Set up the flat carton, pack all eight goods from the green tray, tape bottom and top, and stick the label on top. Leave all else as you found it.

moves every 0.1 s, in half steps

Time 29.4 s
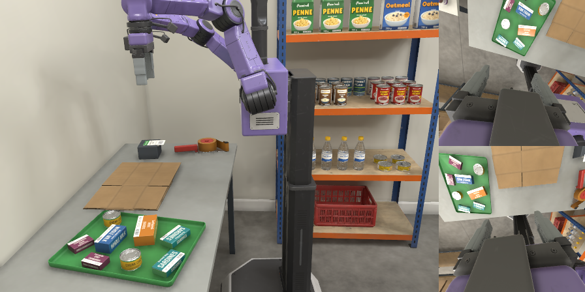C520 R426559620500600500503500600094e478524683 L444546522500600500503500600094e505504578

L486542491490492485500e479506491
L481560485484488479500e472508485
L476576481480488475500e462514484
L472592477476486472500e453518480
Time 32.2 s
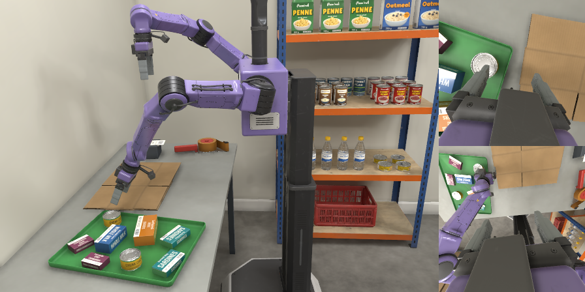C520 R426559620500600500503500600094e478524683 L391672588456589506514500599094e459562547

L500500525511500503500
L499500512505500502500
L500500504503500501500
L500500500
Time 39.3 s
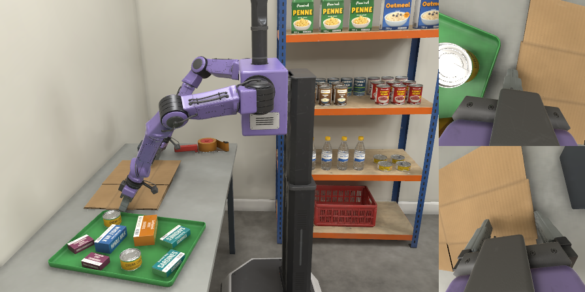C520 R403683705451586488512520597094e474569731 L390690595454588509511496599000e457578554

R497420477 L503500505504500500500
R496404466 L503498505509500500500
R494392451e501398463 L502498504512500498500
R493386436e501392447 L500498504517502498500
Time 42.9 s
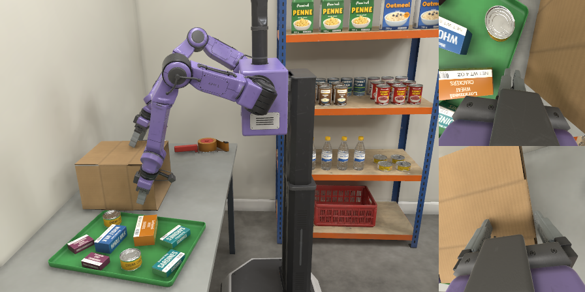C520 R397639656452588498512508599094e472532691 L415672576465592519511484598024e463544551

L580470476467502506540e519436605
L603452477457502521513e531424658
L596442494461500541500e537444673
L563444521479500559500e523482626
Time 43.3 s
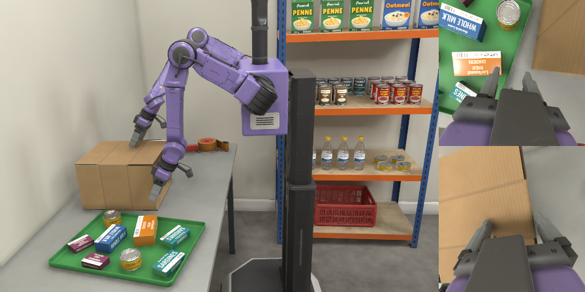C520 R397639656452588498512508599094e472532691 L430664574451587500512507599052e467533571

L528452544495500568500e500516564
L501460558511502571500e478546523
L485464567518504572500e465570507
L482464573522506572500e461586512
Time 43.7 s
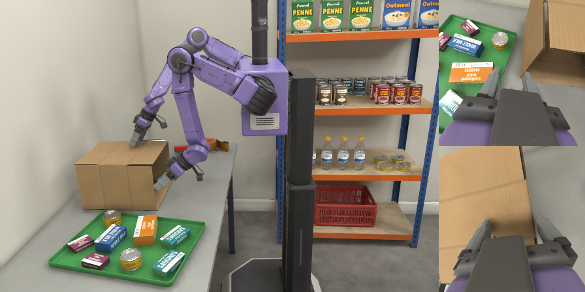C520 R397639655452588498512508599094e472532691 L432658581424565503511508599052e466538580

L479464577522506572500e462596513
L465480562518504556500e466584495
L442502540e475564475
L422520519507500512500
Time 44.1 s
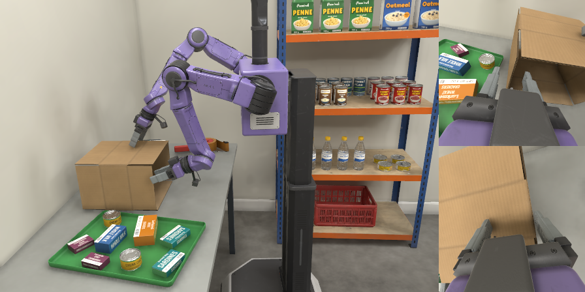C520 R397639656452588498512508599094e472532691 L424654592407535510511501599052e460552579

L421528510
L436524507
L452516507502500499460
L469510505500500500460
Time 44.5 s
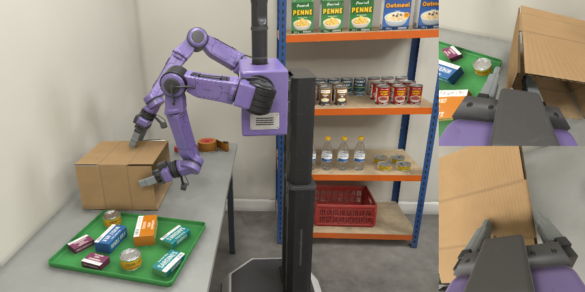C520 R397639656452588498512508599094e472532691 L414658594407534510511500599034e458557575

L481506503500500500460
L491504500500500500481
L496502500
hold
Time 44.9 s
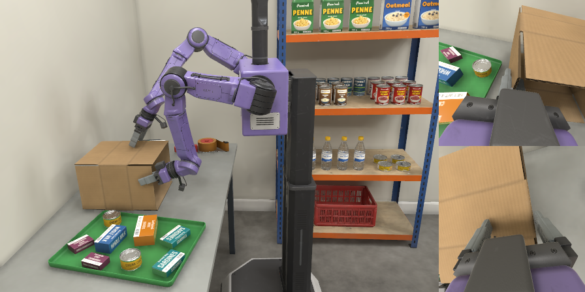C520 R397639656452588499512508599094e472532691 L412659594406534510511501599007e458557574

hold
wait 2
R507474521
R520448542e535456536
R548438565498500505500e558430542
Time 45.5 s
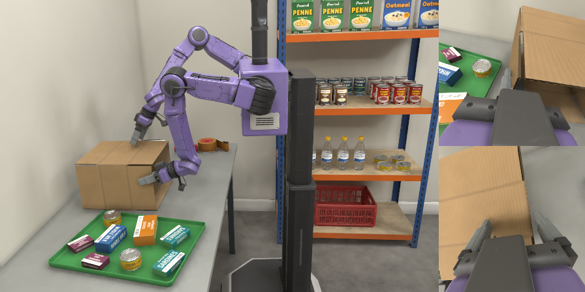C520 R398636658452588499512508599094e474529693 L412659594407534510511501599007e458557574

R580458575496498509500e572420525
R603482575492498511500e571430532
R609498569491498509460e561458572
R616510552490494507460e551492622
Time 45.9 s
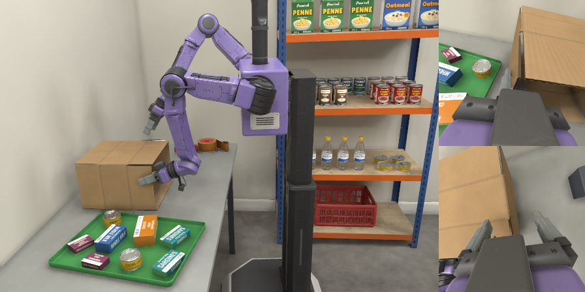C520 R413630670447585495510511599082e486517700 L412659594406534510511501599007e458557575

R626518533491488509469
R621528488496478514500 L499502503
R601538439503472519500
R568552419511480530500
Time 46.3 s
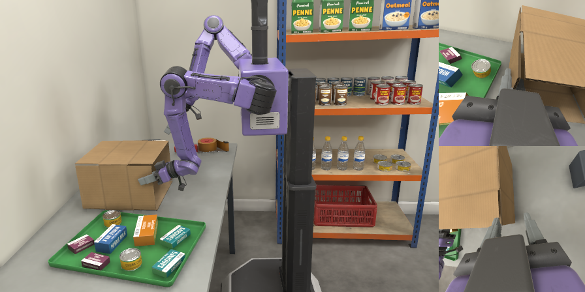C520 R432634673443581488501515599051e490522720 L412659594406534510511502599007e458557575

R535560429516496543500
R513562457514512556500
R501558481512522561500
R498556496510526562500
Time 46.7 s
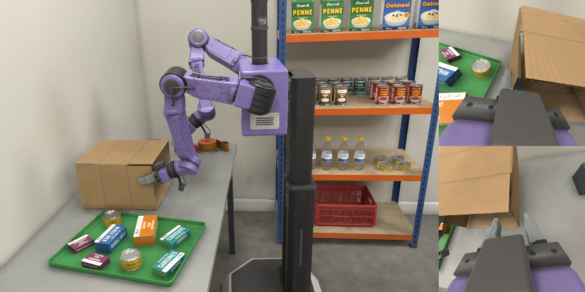C520 R438645662422562496498504600051e470537703 L412659594407534510511500599007e458557574

R495552503510528562500
R478548505509522552500
R448540505e482578437
R426534510503506514500
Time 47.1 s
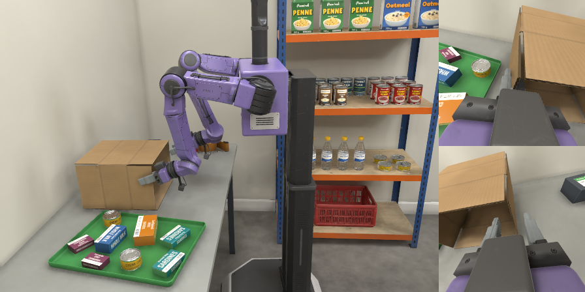C520 R436652662408537509510500599051e462556678 L412659594407534510511500599007e458557574

R421530513
R432524513 L498502501500500500500
R447518507500500500460
R465510503501500497460
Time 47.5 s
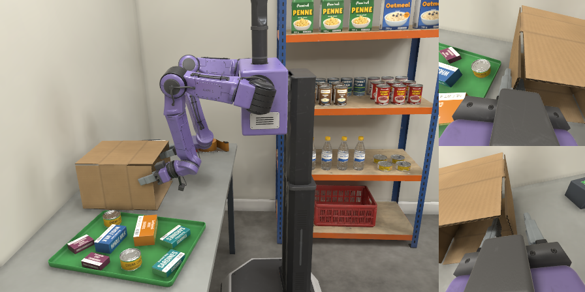C520 R423658664406534511512500599049e461560683 L412659594407534510511501599007e458557574

R480508501501500497460
R489504501500500500482
hold
R496500502500500500500
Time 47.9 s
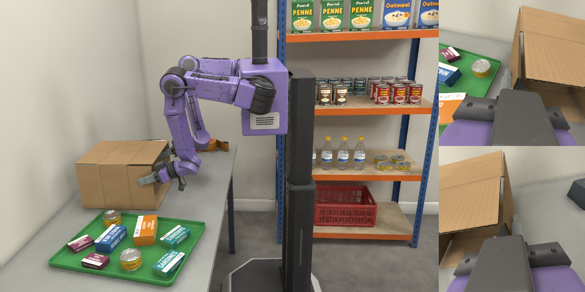C520 R420659664407534511512500599007e461561684 L412659594407534511512500599007e458557574

hold
hold
R497490495 L497492495
R482440471499500494500 L481440472501500493500
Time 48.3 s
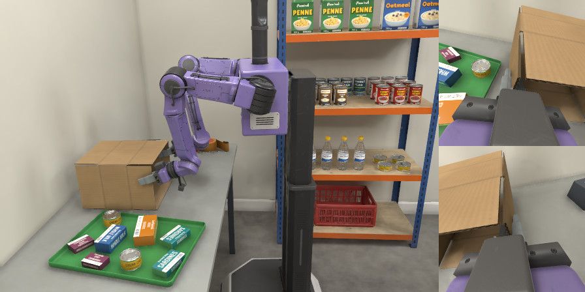C520 R420658664407534511512500599007e461560684 L412659594407534511512500599007e458557574

R467386443499502489500e523404540 L463386443500502487500
R459372422498504483500 L450372422498502483500
R462400416500504482500 L452400417501504481500
R467436420508504477500 L452436421508504477500
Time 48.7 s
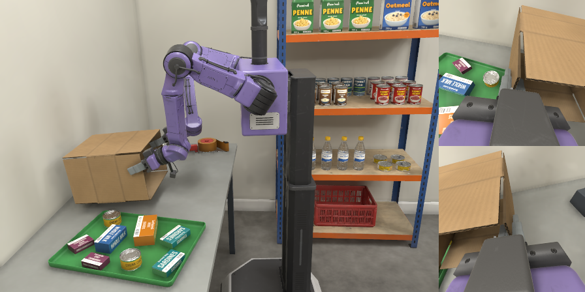C520 R414641654411543512514500599007e465545691 L405641583411543512513500599007e465536560

R467456425520504474500 L447454426520504474500
R472462431529502469500 L449462434529502469500
R483464434534500466500 L457464439536500465500
R494462442537500462500 L466464448537498462500
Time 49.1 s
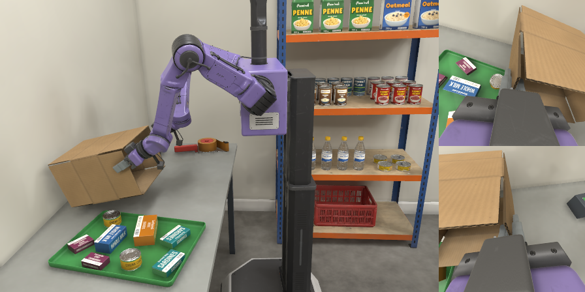C520 R409634642420557521514484598007e467541686 L396634572420557521514484598007e475529539

R503464451537498462500 L471464459536498461500
R510466463533496460500 L476466472535498459500
R515468474532494458500 L481468481532496458500
R523472483528494455500 L487472493531494456500
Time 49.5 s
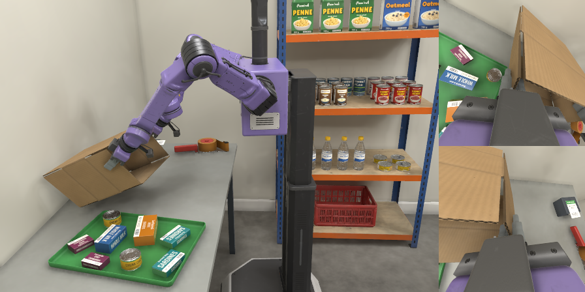C520 R410628634435569532506462592007e468539679 L391628566436569533506462592007e483533524

R531476490528492454500 L492474502528492455500
R538478500525492453500 L500478513526490455500
R544478506523490454500 L505478522521490455500
R550478517514492454500 L511478533513492457500
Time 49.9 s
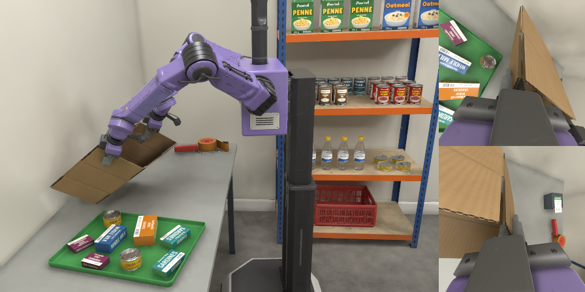C520 R416624633454579541490449586007e470537676 L391624567455579541489449586007e482534523

R554476526506496456500 L514476543507496458500
R559474534496504459500 L519472553496504462500
R564472543489510463500 L522468563488510465500
R568472552480520467500 L525464573482520471500
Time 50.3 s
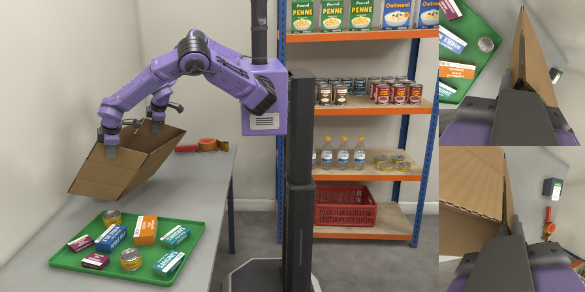C520 R424620637472587542480453586007e471533683 L394621573474587541479453586007e478530534

R572472559475530470500 L527464581475530475500
R571472566468542474500 L531468588469542480500
R571472574465554478500 L535472592464554483500
R571472578464562478500 L538474598463560486500
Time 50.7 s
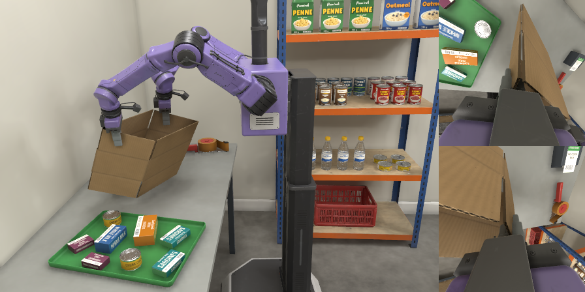C520 R437615648496596527494473596007e474532704 L399615588499596527494473596007e473527550

R572474580465564480500 L540474601466564486500
R574478581466564479500 L543478599468564487500
R573480579469564480500 L545480598471564488500
R572484577472562481500 L548484595476562488500
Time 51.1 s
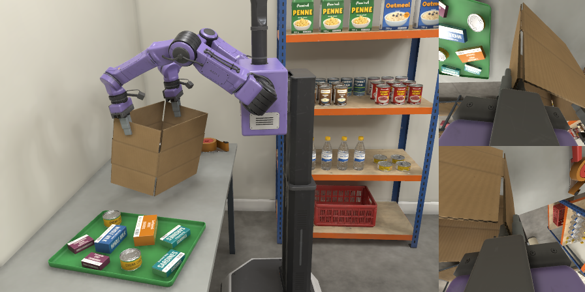C520 R450611662512599505529492595007e484536729 L407611605515599504530492595007e470529568

R570484576474562480500 L549484592477560487500
R566488574476558481500 L549488587482558487500
R562488569479554482500 L547488579485552488500
R553490558482536483500 L541490569487536489500
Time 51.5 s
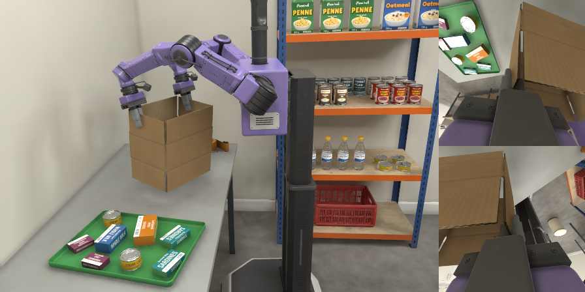C520 R461608674519597486560500580007e502546748 L415608620522596484560500580007e470533583

R542490546484520483500 L533490555490520489500
R526494527 L520494533
R511496512495502491500 L508498516
R501500502497500495500
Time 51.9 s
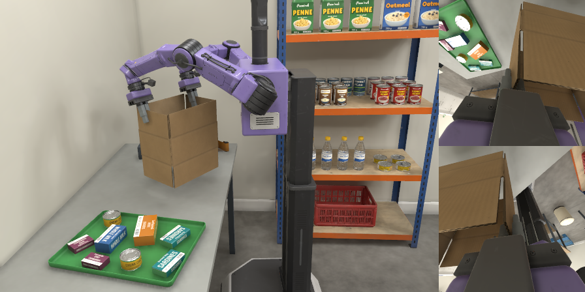C520 R467607681523595478566501575007e511552754 L420607628526593476567501574007e470537590

hold
hold
L499498503504500503500
hold
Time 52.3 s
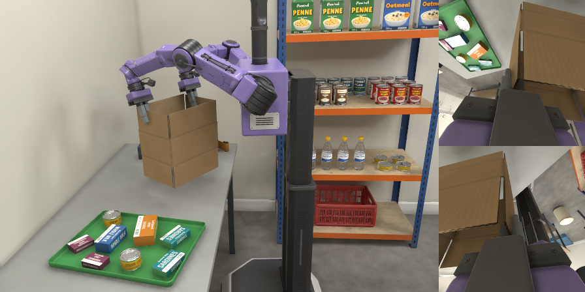C520 R467607681524595478566500575007e510552754 L420607627526593476567501575007e470537590

R501500502
hold
hold
R502500499495500496500
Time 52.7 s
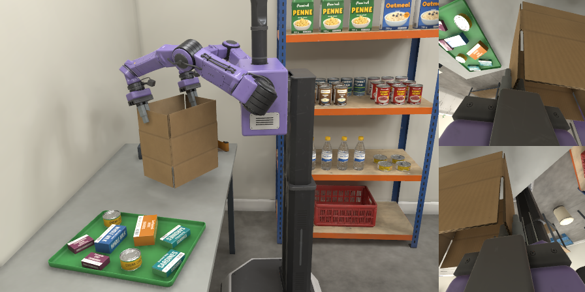C520 R467607681524595478567500575007e511552754 L420607627527593476567500575007e470537590

hold
R500500500494500494500
R502498499
R502498499 B500500502
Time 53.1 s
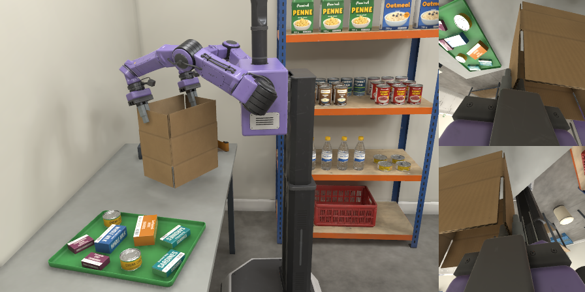C520 R467607681524594478567501575007e511552755 L420607627527593476567500574007e470537590

R502498499496500493500 B500500508
B500500517
B500500527
R502500495 L496500497 B500500537
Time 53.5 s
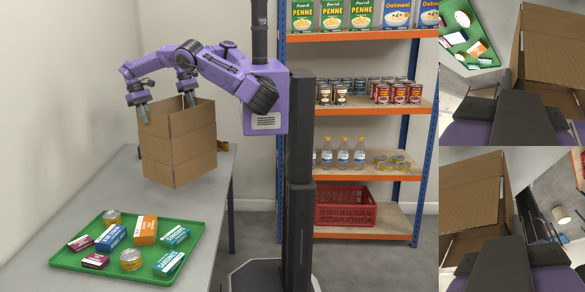C520 R464607678526594478564500577007e505552753 L420607623528593477564500577007e471537587

B500500546
L496498497 B500500554
R503498496 B500500560
R501498497497498495500 L497498499 B500500567
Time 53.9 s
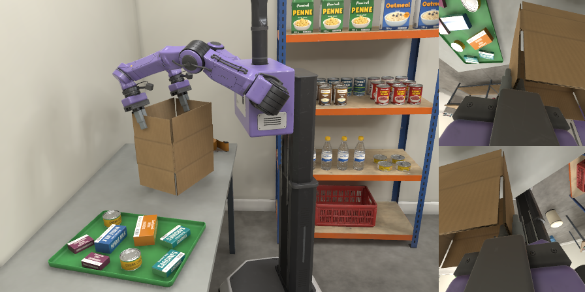C520 R459607667529594482554500584007e488552745 L421607607530593480554500584007e478537576

B500500573
L499500498 B500500579
B500500583
L499498498 B500500586
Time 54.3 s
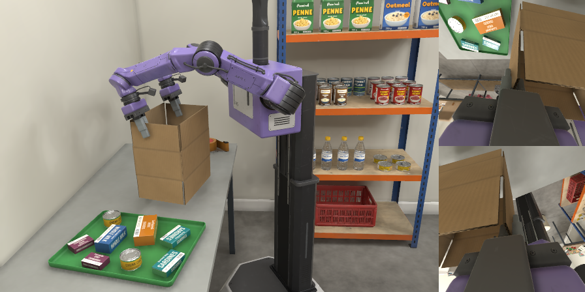C520 R451607645533594489532500595007e463552729 L429607577534593488533500595007e490537562

B500500588
R504498500 B500500589
R504498500497500495500 B500500590
B500500589
